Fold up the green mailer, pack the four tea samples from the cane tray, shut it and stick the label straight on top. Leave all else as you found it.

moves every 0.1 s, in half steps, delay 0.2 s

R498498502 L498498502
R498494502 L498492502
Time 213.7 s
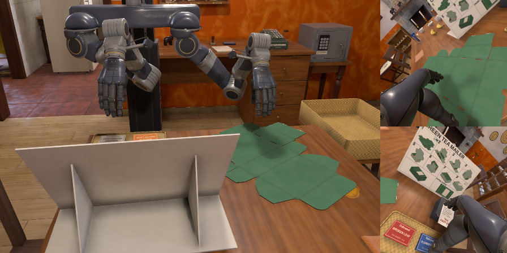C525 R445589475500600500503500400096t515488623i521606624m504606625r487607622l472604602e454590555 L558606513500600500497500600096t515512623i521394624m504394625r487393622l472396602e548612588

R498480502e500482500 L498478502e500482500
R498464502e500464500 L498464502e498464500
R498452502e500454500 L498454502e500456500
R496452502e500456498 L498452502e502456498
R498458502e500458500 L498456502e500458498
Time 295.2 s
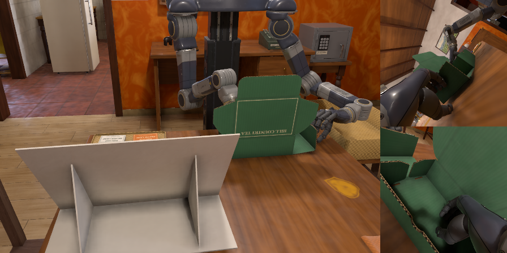C525 R544633495500600500546500411024t515527624i522567625m504567625r487567622l472569609e498621575 L610629503441562449567573512044t515481625i521424625m504421625r487424622l472421610e633612600

L468500495498500508500t501504500
Rt503504500 L478500495498500506500i500497501m500501500
L486500496
L490494498498498502500
L492486500496494504500t502502500
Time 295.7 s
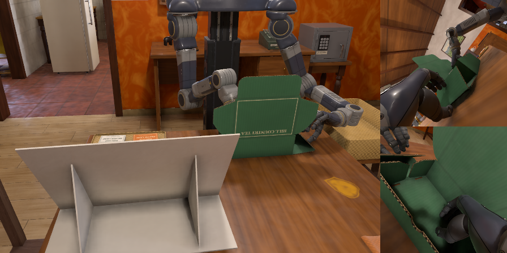C525 R544633495500600500546500411024t515527625i521566626m504567625r487567622l472569609e498620575 L602628502435556448560579510046t514484624i521423625m504422625r487422622l472420610e629614599

Ri500501499 L490476500492490504500t502500500i501499500
L482468501490490500500t501496500i500502500m500501500r500506500l500505500
Rt503504499 L472466499494492494500t501490499i500505499m500502499l500506500
L464470495500496490500e488506512
L458478493502500488500t502490500m500501500e496502506
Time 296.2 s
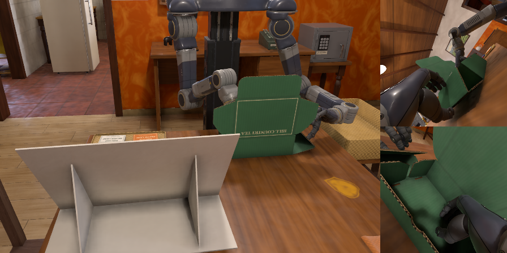C525 R544633495500600500546500411024t515527625i521566625m504567625r487567622l472569609e498620575 L599623502438551441557581510052t514489624i521422626m504423625r487423622l472421610e623617603

L456484493502500486500t501491500i500504500m500502501r500502500l501501500e494502502
Rm499500500 L454486493501500484500t501494500m500502500l501502500e496500502
L456484493501500480500t501496500m500503500r500503500l500503500e504498500
Ri500500501 L454490491503498474500t501499500r500503500l500503500e512496496
Rt502503500 L456496489501496470500l500503500
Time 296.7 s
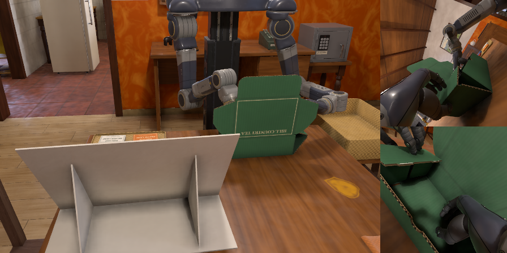C525 R544633495500600500546500411024t515527624i521567625m504566625r487567622l472569609e498620575 L588618500446559440567573511037t514479624i521427625m504426625r487429622l473427610e621618604

L464502489499496466500t501500500
L474510491497494466500t500501500
L484516493493494466500
L488520492493494468500t501497500
L494522492493494472500t502492499i500502500m500501500
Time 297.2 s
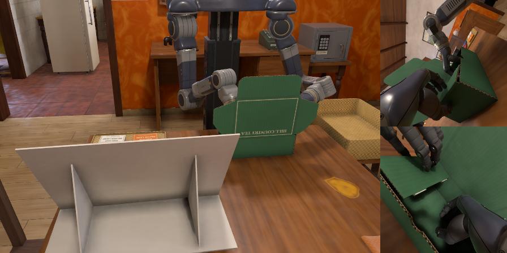C525 R544633495500600500546500411024t515527624i521566626m504566625r487567622l472569609e498621575 L579617498467572439585551515037t514480624i521428625m504428625r487432622l472431610e625616602

L496522494493496476500e502500502
Ri501501500 L498522494493498480500t502491499i500503500m500502500r500501500
Rt502504500 L500524494493498484500t502491499i500503500
L502522494494498486500t502490499i500504500m500503500r500502500l500501500
L502520494496498486500t502490498i500505499m500503499r500502500l500502500
